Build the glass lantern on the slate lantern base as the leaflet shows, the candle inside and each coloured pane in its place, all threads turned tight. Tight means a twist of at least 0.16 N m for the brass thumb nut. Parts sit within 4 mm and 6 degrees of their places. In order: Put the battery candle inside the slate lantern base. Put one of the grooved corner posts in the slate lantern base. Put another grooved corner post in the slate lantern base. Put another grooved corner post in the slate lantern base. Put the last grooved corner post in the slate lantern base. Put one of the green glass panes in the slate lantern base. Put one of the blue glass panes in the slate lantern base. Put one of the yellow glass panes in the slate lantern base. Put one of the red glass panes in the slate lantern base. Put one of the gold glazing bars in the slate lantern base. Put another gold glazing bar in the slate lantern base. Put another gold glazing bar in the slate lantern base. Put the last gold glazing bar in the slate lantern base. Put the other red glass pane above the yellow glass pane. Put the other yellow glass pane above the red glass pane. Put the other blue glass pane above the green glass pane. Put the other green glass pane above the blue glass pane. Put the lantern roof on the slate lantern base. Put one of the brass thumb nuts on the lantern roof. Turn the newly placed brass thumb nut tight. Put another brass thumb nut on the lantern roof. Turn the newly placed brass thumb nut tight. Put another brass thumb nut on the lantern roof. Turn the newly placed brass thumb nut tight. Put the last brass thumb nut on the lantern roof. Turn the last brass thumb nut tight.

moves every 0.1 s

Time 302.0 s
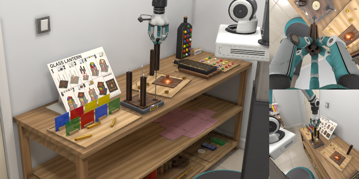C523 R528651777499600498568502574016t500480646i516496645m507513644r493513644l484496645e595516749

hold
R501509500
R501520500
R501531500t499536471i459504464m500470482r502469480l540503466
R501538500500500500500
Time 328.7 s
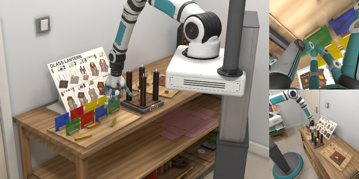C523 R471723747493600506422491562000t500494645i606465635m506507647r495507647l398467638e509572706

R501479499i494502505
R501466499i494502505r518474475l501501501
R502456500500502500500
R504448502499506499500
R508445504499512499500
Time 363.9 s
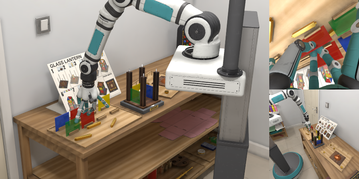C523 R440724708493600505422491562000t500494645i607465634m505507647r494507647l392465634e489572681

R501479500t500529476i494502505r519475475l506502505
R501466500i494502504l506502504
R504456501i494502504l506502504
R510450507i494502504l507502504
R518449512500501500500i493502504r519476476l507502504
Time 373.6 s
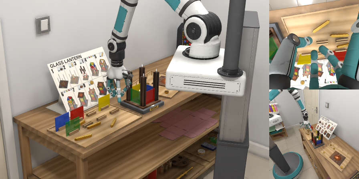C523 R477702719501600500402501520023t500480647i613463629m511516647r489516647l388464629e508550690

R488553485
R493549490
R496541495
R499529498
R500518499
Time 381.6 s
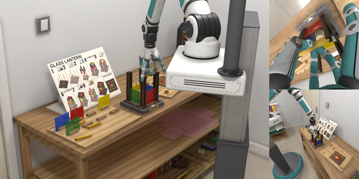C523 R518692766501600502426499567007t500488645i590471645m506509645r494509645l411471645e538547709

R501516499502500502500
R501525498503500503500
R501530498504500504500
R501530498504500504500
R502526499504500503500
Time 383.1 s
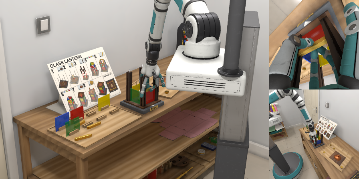C523 R518714766494599509426489567015t500484645i591471645m508513645r491512646l410471645e537561717

Rt500499500i507498496m501501500r498502500l493498497
R501497498t500499501i513496492m502501501r499502501l486495492
R501489498i513496492m502501501r499502501l484495490
R500480499t500499501i512496491l487496491
R500467499i510496492m501501501r499501501l490497492
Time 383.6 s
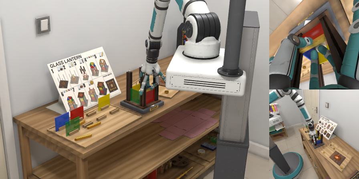C523 R518710766493599509427489567020t500482646i604466636m511514646r490515646l394466635e537557716

R500457499i508497494
R500449497500498500500i505498496l496499496
R497448494500495500500t500499500m501501500r499501500
R489453486500488499500
R480462477500480498500i501500499
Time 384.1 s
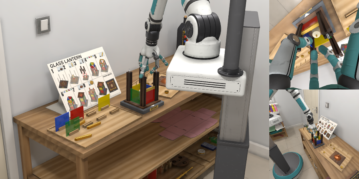C523 R516685763493599509421489560023t500481646i612464630m512515647r488516646l388464630e540539703

R471473468501472497500m500501500
R465483462501466496500
R463493459501463496500
R463499458500462496500i502499498
R463504458500462496500
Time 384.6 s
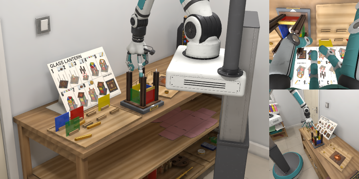C523 R499677745494600508401494509024t500480646i611464631m512516647r488516646l387464629e532531690

R462507459500462497500
R463511459500462497500
R464513459500463497500
R465515459500463498500
R465517461499464498500
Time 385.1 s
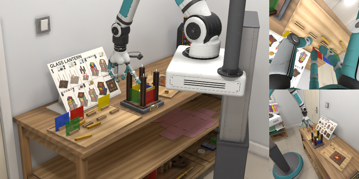C523 R479683723497600506419501441024t500480646i613463629m512516647r488516647l387464629e518534682

R466519461499465498500
R465521462499465499500
R466523462499465499500
R467524463499466499500
R468526464499466499500
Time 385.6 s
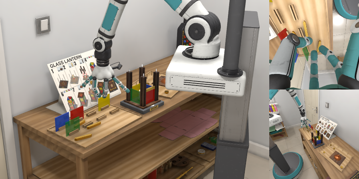C523 R461695701499600503474502404024t500480646i613463629m512516647r488516647l387464629e502544675

R469528465499467499500
R470531466499469500500
R471534468499471500500
R474537471499473500500
R478539475499477500500
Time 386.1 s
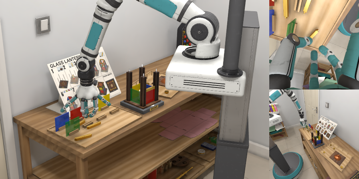C523 R444712683500600501532501405024t500480646i613463629m512516647r488516647l387464629e487561666

R485538484499484501500
R492534491500491501500
R498525497500497501500
R500516500
R501507501
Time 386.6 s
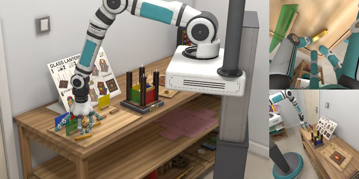C523 R438730676500600500551500414024t500480646i613463629m512516647r488516647l387464629e481576664

hold
hold
R501499501
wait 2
R501499501
R502500502
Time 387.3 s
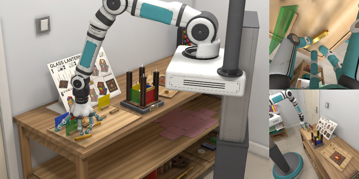C523 R438731676500600500551500414024t500480646i613463629m512516647r488516647l387464629e481576664

hold
hold
hold
R501504500
R501509500
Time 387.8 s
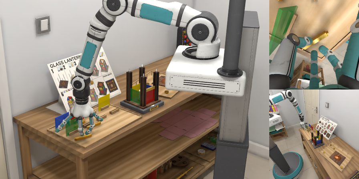C523 R438733676500600500551500414024t500480646i613463629m512516647r488516647l387464629e481577665

R501512500
R500513501t500501500m499498500r501499500
R501511501t500504500m497496500r503496500
R501508500m497496500
R501503500t500505500m497495500r503496500
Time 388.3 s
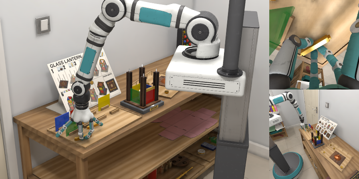C523 R438739676500600500551500414016t500484646i613463629m509513647r490513647l387464629e480583665

Rt500505500m497495500r503496500
Rr503496500
Rt500511493i498501502m493491493r506491494l502500502
Rt500522484i496502504m487482485r512483486l505501504
Rt500524482i493502506m487481483r512482484l506502505
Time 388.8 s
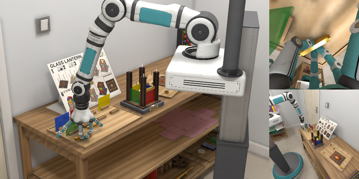C523 R438739676500600500551500414008t500488646i611464631m506510646r493510646l390464632e480583665

Rt500523483i493502506m489482485r511484486l506502505
Rt500526480i494502505m487480483r513481484l506502505
R501498500t500528477i494502505m486478480r514479481l506502505
R501490500i494502505m486477480l506502504
R501479501l506502504
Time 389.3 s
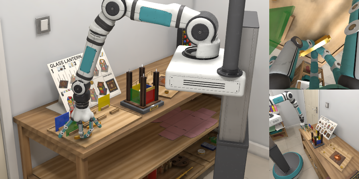C523 R438736676500600500551500414007t500488645i601467639m506510645r494510645l399467639e480582665

R501466502l506502504
R504457504l507502504
R509452511499501500500l507502504
R516453520499503500500
R522457528500507500500r513478481l505502502
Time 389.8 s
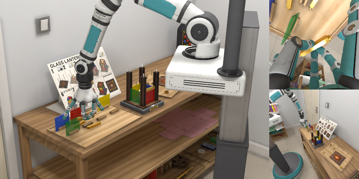C523 R443713683499600500548501412007t500488645i600468640m506510645r494510645l408470644e487562667

R526462533500511499500
R529467537500517499500
R530472540500522499500
R532476541500526500500m487476480
R533478542500530500500
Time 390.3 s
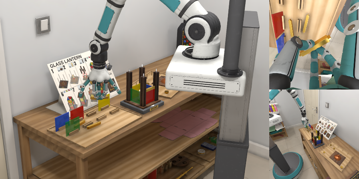C523 R458697704499600500511500401007t500488645i600468640m506510645r494510645l411471645e501547677

R533480542500532499500
R533482543500533499500
R533484543500533500500
R534486543500531500500
R534487543500528499500
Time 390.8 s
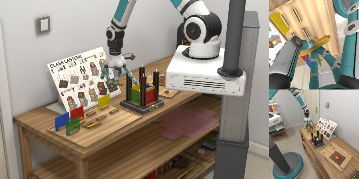C523 R476689727499600500453499412007t500488645i600468640m506509645r494510645l411471645e514541688

R534487544500524499500
R534488544501518500500m488476480r512478482
R535490544501512500500
R535491544500506499500
R534492544
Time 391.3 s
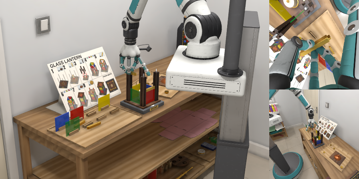C523 R494683752499600499432499426007t500488645i600468640m506509645r494510645l411471645e527540698

R534492544
R535493543501500500500
R535494543
R534495543m489475480
R530497538
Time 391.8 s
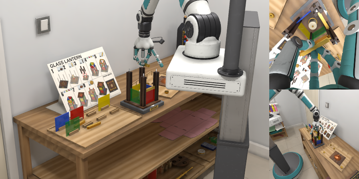C523 R511681776499600500432499426007t500488645i600468640m506509645r494510645l411471645e537546708

R526499531
R518502521
R511505512
R505508505
R502510501
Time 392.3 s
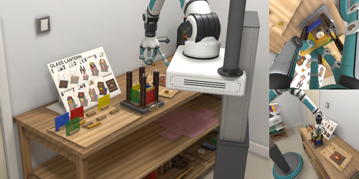C523 R518684785500600500432500426007t500488645i600468640m506509645r494510645l411471645e541551714

R500506499
hold
Rt500528477m489475480r511477482
hold
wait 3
R500499498
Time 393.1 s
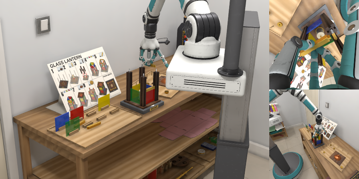C523 R518685785500600500432500426007t500488645i600468640m506509645r494509645l411471645e541552714

hold
hold
R501498498
hold
R501500499
R501503499499500501500m490474480r510477483
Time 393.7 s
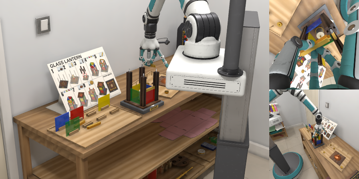C523 R518685785500600500432500426007t500488645i600468640m506509645r494509645l411471645e541552714

R501504499498501501500
R501504499498501501500
R500504498
R500505498
R500505499
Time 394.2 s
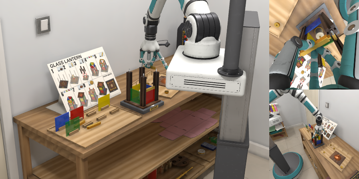C523 R518688785498600498432497427007t500488645i600468640m506509645r494509645l411471645e541555716

R501504499
R501504499
R501504499
R500504499
R500504499
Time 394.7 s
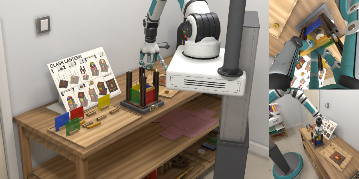C523 R518691785498600498432497427007t500488645i600468640m506509645r494509645l411471645e541557717

R501503499
R501501498
hold
hold
R501506500499500501500
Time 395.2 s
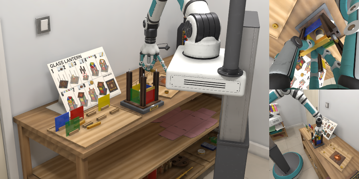C523 R518692784498600498432497427007t500488645i600468640m506509645r494509645l411471645e540558717

R501516500498500502500
R501525499498500503500
R501530499498500503500t500529476m491474480r509477483
R501530499498500503500
R501526499498500503500
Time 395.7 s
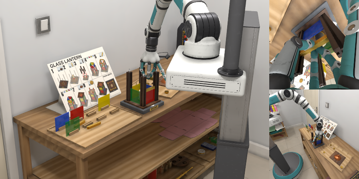C523 R518706785494600493432491427007t500488645i600468640m506509645r494509645l411471645e541569722

R501519499
R501513499499500501500t500523483m490482486r508484488
R500509499t500508495m498493496r502494496
R500507499t500499500m501500500r499500500
Rm501500500
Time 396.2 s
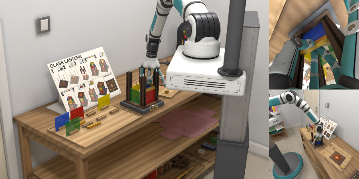C523 R518713785492599491432488427009t500487645i600468640m506510646r493510645l411471645e541576724

Rm501500500r500500499
Rt500500499m501500499r500500499
Rt500498499i501500499m502502499r498502499l498499499
Rr498502500
R501499499t500498500m502502500r498502500
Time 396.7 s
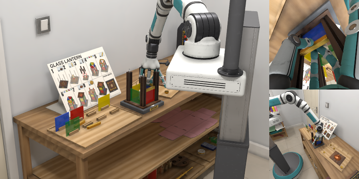C523 R518714785492599491432488427015t500484645i600468640m509512645r491512645l410471644e541576724

Ri503499498m502502501l495499498
Rt500499501i507497494m502502501r499502501l489496494
Rt500499501i509497493r499502501l487496492
R501495499t500499501i509497493l487496491
R501486499t500499501i506498495m501501501r499501501l489496492
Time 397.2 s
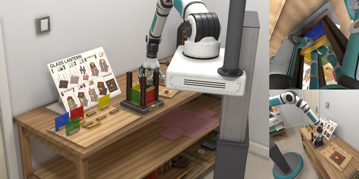C523 R518714785492599491432488427020t500482646i609464633m511514646r490515646l397467637e541576724

R501474499i503499497l492497494
R500461499l494498495
R499454497i502499498
R498451496500502500500i503499497
R493455491500506499500t500499500m500501500r499501500
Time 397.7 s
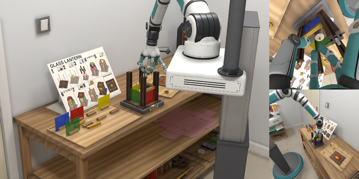C523 R517694784492599492431488428022t500481647i611464631m511515647r489515646l388463630e542560719

R485463482500513498500
R475473471500521498500
R468482463501527499500
R464491458501530499500
R463498457501532499500
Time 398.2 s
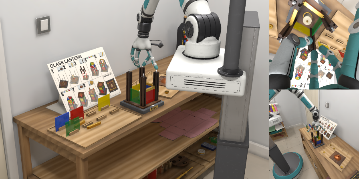C523 R506681771492600496411491456023t500480647i611464631m511516647r488516646l387463630e536544706

R462504457501532499500
R463508457500532500500
R463512458501531501500
R464515459501531501500
R465518459501531501500
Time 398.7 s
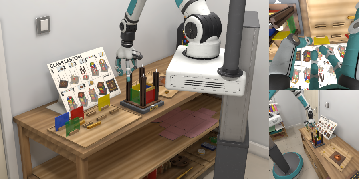C523 R483686746493600504402492519024t500480647i611464631m511516647r488516646l387463629e523541696

R466521460501530502500
R467524461501528502500
R469526464501527502500
R471529466501526503500
R472532468501524503500
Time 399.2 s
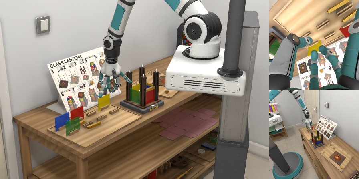C523 R466700726493599510425489565024t500480647i611464631m511516647r488516646l387463629e507549689

R474536471501522503500
R478541474500520503500
R482543478500517503500
R487541485501512502500
R493535491501507502500
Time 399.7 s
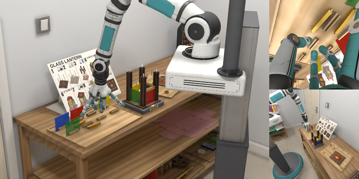C523 R454723713494599513451486586024t500480647i611464631m511516647r488516646l387463629e493567684

R497525495
R500515499500501501500
R501506500
hold
hold
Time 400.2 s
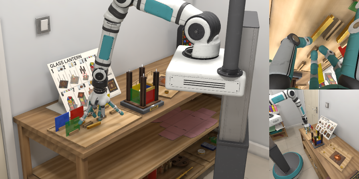C523 R453730712493599513454485587024t500480647i611464631m511516647r488516646l387463629e490574684

hold
hold
R501499501
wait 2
R501505500
R501510500
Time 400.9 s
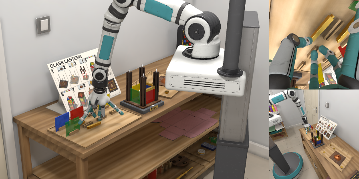C523 R453731712493599513454485587024t500480647i611464631m511516647r488516646l387463629e490574685

R501513500
R501513500t500502500m499498500r501499500
R501510500t500505500m497495500r503496500
R501507499t500505500
R501504500t500505500m496495499r503496500
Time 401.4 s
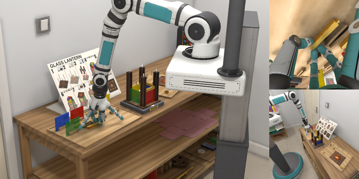C523 R453737712493599513454485587018t500483647i611464631m510514647r490515647l387463629e489580685

Rt500505500m497496499r503496500
R501499500t500505497i501500499m497496497r503496497
Rt500513491i499501501m493490492r507490492l503501502
Rt500520485i495502504m489484487r511485487l506502505
Rt500520485i494502505m489485488r511485488l508503507
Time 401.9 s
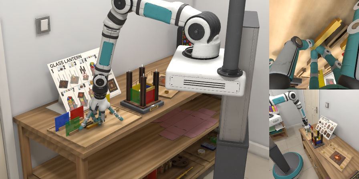C523 R453738712493599513454485587009t500488645i608465634m507509645r492511645l392465634e489581685

Rt500522484i494502505m488484487r511484488l506502505
Rt500522484i497501502m488483486r511484487l503501503
R501498500t500523483i498500501m487482485r512483486
R501490500l502500501
R501480500t500524482i496501502r513482486l503501502
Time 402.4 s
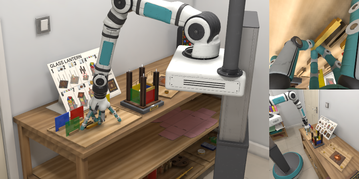C523 R453737712493599513454485587008t500488645i600467639m507509645r493511645l399467639e489579685

R501469500500501500500i495502503m486481484r513482485l504501503
R504463499500503500500t500525481i495502503
R510466499499510500500t500527479i495502503m485479482r514480483l502501501
R517475500499518499500m485479481l498500499
R525490501499527499500t500528477i497501502m484478480r515479482
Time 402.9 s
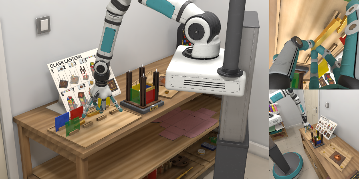C523 R457720712495599514467485593007t500489645i594470643m507509645r493510645l404469643e493564684

R531503501499534499500i498501501
R533514500500535500500t500528478
R531520500501533500500
R527523500501529499500
R521523500501523499500i499500500
